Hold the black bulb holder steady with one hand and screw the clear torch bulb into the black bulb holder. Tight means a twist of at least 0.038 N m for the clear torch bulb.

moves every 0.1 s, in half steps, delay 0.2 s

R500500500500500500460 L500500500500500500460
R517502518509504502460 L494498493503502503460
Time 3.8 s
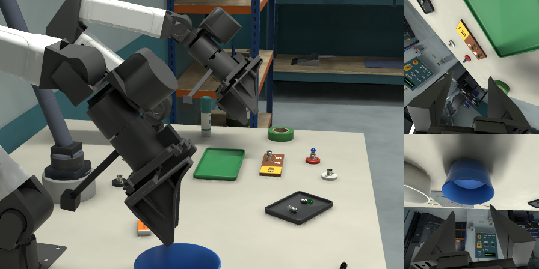C519 R487601457569570484501521598075 L525606602575561475482555581075

R543506547524512506460 L487492483508508506460
R569508577540522510481 L477488469515512509500
R584510600550528516500 L473482459519518510500
R589516613553532521500 L467484453523520509500
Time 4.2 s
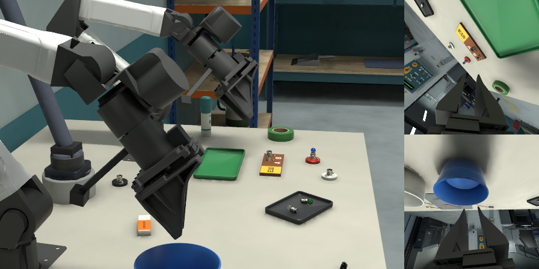C519 R491602462567574487505513599024 L524605600573564475483553583024

R590520617553536528500 L463480452526522506500
R590524617547538531500 L460482450527524501500
R591526619544540534500 L460482450529526499500
R589528620541542537500 L462482448528526495500
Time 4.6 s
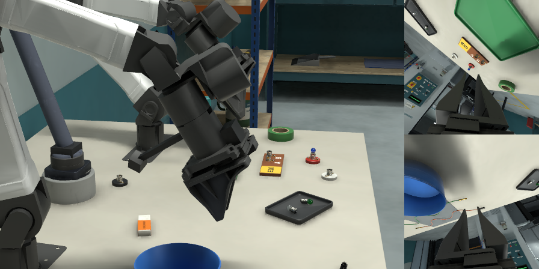C519 R508605481556583500525483595024 L519603592567570476491540591024

R588532618535544539500 L462480448529526491500
R586534616529546540500 L463480452526526487500
R586538616525546541500 L466480455523526484500
R577542608521544540500 L471482460518524483500
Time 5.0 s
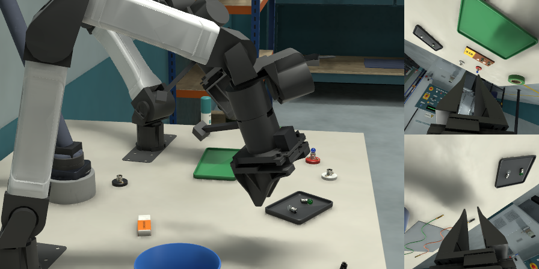C519 R524609501540591508552470580024 L512600583566572478506524597024

R568546596514542538500 L474484463516522483500
R550550574507532529500 L479486468513518484500
R536552553503520520500 L483486473509516485500
R518542530 L487490483506510490500
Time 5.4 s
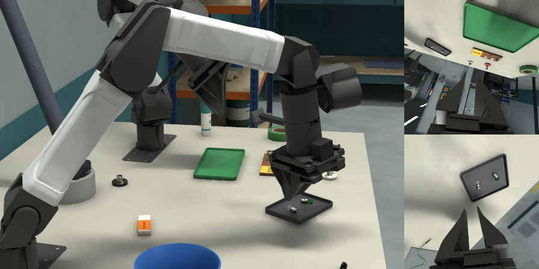C519 R539615519524596512576474559024 L507597576569568477521512597024

R508524515 L493494489503506495500
hold
hold
R495502505500500502497
